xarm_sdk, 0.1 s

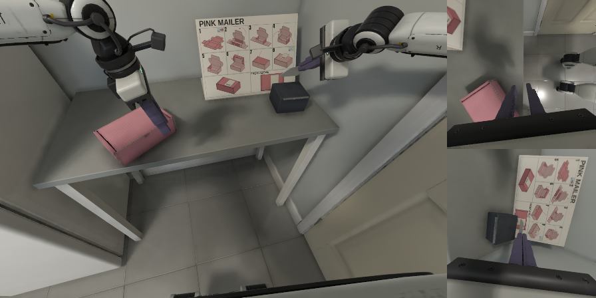R 711 -327 198, 77 5 -64, 64 4 77, 0. L 526 118 150, 7 -20 -98, -96 -29 -1, 27. Base. Head -6 50. Camera 146 -7 491, 63 -6 -77, -10 -100 0
right.set_servo_cartesian([710.7, -327.1, 198.1, 129.8, -0.2, 93.4])
right.set_gripper_position(1)
left.set_servo_cartesian([525.9, 118.0, 150.2, -179.3, -12.0, -73.5])
left.set_gripper_position(180)
base.move(0.0, 0.0, 0.0)
head.move(-5.6, 50.5)

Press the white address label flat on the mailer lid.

right.set_servo_cartesian([703.9, -274.7, 198.1, 129.8, -0.2, 96.9])
right.set_gripper_position(0)
left.set_servo_cartesian([541.6, 157.8, 149.1, -179.5, -13.6, -68.0])
base.move(0.1, 0.0, 0.0)
head.move(-5.5, 50.4)
